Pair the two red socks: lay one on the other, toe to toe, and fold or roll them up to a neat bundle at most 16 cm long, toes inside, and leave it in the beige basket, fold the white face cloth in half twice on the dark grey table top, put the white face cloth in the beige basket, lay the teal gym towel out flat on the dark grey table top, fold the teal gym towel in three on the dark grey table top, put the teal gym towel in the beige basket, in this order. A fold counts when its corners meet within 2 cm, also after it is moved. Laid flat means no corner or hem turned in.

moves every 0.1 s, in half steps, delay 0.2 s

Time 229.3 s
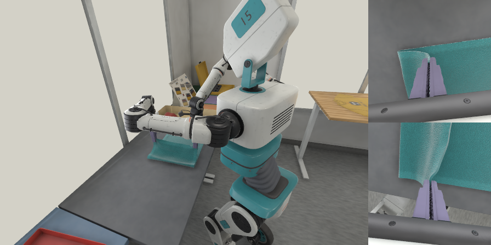C528 R512647453496600497532505595002e563533489 L449647474501600501532499595003e452570398

R514528542511500495500e497524515 L514528539506500499500
R511532533507500497500e497524518 L511532533506500499500
R509536526504500498500e496532522 L507536527
R508540523e496532517 L508538523503500500500
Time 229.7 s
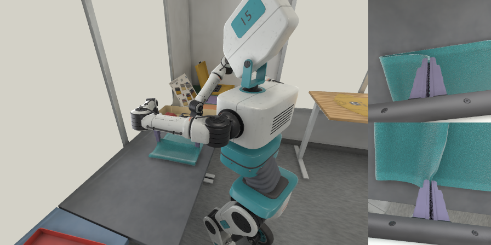C528 R515654464502600505532494595002e562540495 L452654485502600505532495595003e455574407

R506540516503500500500e495532514 L506540516503500500500
R503532510503500500525e496536517 L503534510503500500525
R503518510e501522513 L501518508
R503506512502500501539e506504509 L503506512502498501539
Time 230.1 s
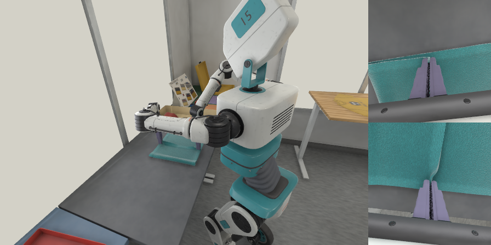C528 R517663468503600507532492595002e562548499 L454663489503600506532493594003e457579411

R504500515 L505502513
R504500515500500500500 L505500513500500500500
R505500511 L505500513
R506498512 L507500515
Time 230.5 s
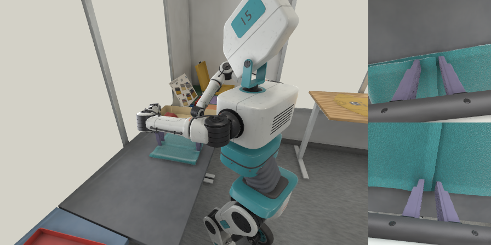C528 R518664471502600508532492594034e563550501 L454664492502600507532492595042e458580413

R506494519 L507494517
R507488525 L506486522
R506474522503500500500 L506472522503500500500
R506460516504500498500 L504460518506500499500
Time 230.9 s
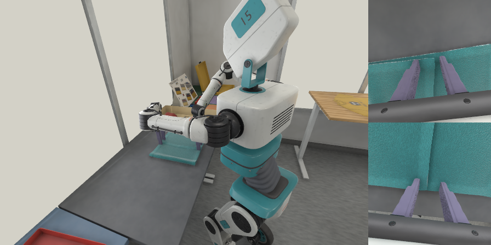C528 R519663474502600508532492594041e565550504 L456663495502600507532492594042e460580416

R505460511505500496500 L503460512507500497500
R505466511506500499500 L505466511506500499500
R511468523504500508500 L511468523503500510500
R519466538503500517500 L518464540502498521500
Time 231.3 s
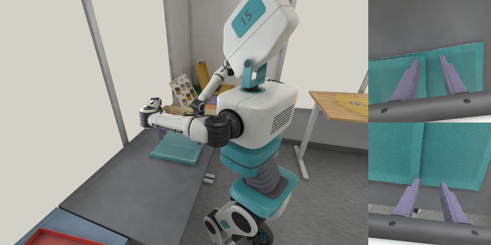C528 R520655478504599511532489594041e568545505 L457655499503599511532489594042e461578417

R526458556503500524500 L528458557505498531500
R529454563502498528500 L532454562506498536500e542458552
R526460553501498526500 L528458554505498531500e544460551
R520470537502498518500 L520470541504498522500e536478538
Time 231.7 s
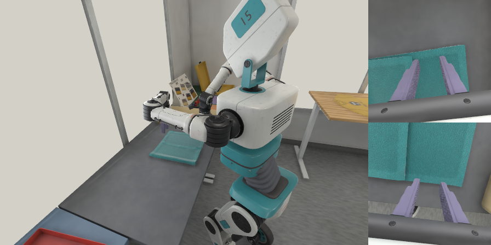C528 R525647487489599513533491594041e580537510 L461647508486598514533491594042e464573423

R510484520 L509486521502500511500
R501496506502500501500
hold
L500500500
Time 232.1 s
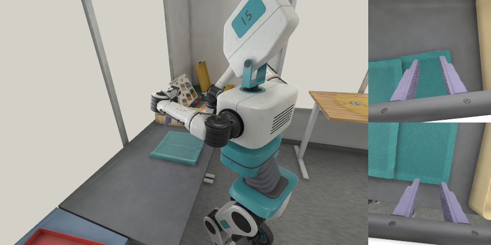C528 R528641494478597513533494594041e596532515 L465642515472595515533494594042e472567432

R500502497 L498502499
R493514483498500496500 L493514483498500496500
R481528464494500491500e450514487 L486528465495500489500
R472540446492500487500 L479540450491500481500
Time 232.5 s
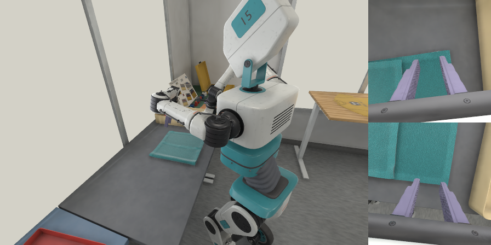C528 R528642493478597514533494594041e595531514 L465642515473595515533494594042e472567431

R468548435490500483500 L477548439488500479500
R467550432491500481500 L475552435488500479500
R468550435490500483500 L475552438490500480500
R476550448492500487500 L481550452492500484500e483520473
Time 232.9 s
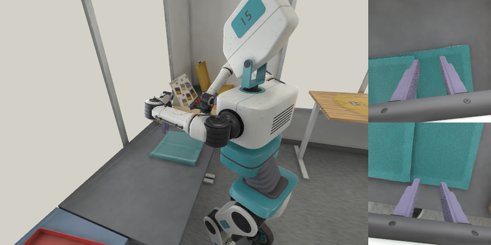C528 R522651481489599508532496595041e581537511 L460651503485599509532496595042e466572425

R486548468496500492500 L488548469495500489500e490522486
R492542487 L495542487e497520493
R497532498 L498532496
R500516500 L500516500500500500500
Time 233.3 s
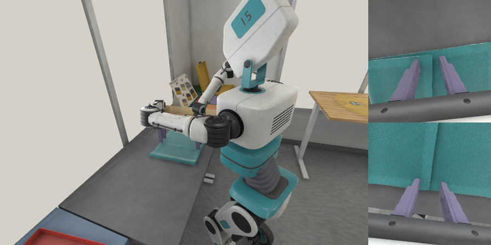C528 R517662472499600503532497595041e567549506 L457662494496600504532498595042e461577419

L502506501
R502504501
R502504501500500500497 L500504500500500500496
hold
hold
